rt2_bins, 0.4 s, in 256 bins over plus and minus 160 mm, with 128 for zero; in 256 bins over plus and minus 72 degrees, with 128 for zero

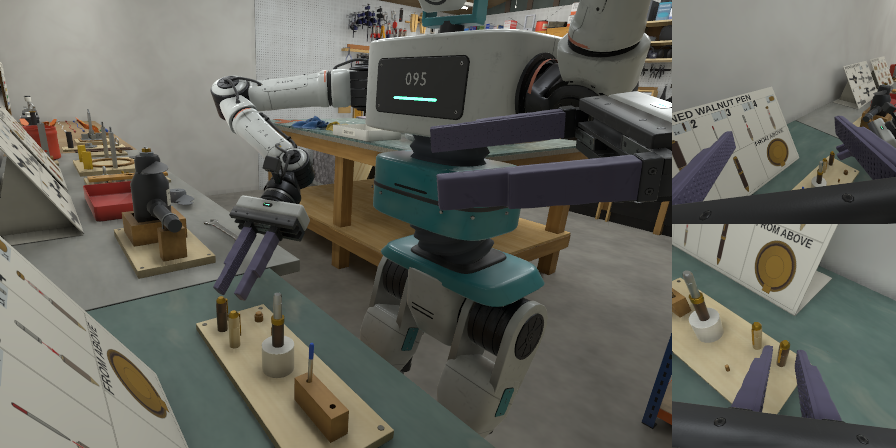R 472 -50 72, 69 38 -62, 48 -87 0, 30. L 419 301 329, 67 -72 -18, -71 -69 14, 128. Base. Camera 702 522 385, -57 -76 -32, -80 59 4

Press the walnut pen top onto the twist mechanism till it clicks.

0 140 134 116 128 128 128 196 128 128 128 128 128 128 0 128 128 128
